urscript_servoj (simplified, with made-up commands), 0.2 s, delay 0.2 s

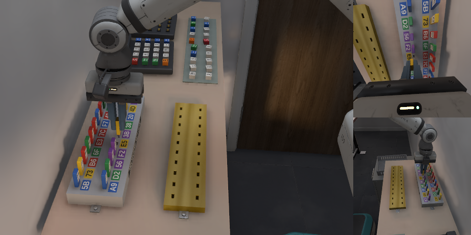R joints -7 44 78 0 58 94, 692 74 57, 0 0 -100, 100 5 0, 7. Torso joints 452. Camera 498 773 636, 8 -78 -62, -99 -12 3
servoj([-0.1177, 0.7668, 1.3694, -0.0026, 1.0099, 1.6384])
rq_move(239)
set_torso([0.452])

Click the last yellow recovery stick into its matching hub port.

servoj([-0.1198, 0.7945, 1.3531, -0.0019, 0.9937, 1.6394])
rq_move(255)
